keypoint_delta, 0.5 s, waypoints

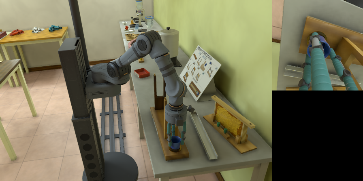R 142 780 858, 0 100 0, -92 0 39, 55. Base. Camera 865, -3 49 87, 100 7 0

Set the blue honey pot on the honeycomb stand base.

R501514501490501503505500496 B500500500
